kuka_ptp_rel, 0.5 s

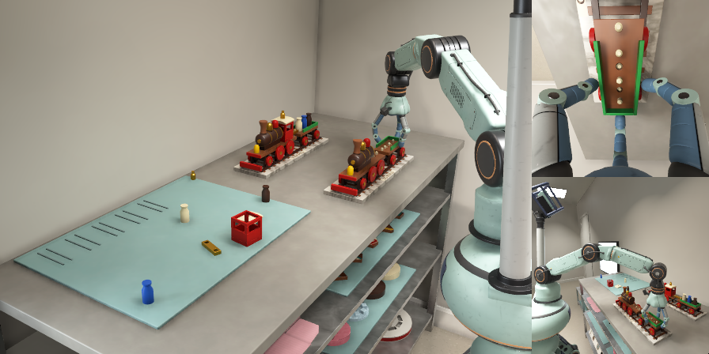R joints 50 58 47 6 71 -21, 423 -516 76, -2 2 -100, 86 -50 -2, 70, tips 0 -43 147, 37 21 147, -37 21 146. Torso joints 286. Base. Camera -189 1202 683, 50 -78 -39, -84 -54 1

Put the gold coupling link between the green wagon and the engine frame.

PTP_REL {A1 0.18, A2 -1.32, A3 -1.22, A4 -0.07, A5 2.55, A6 0.08}
GRIP(70.3)
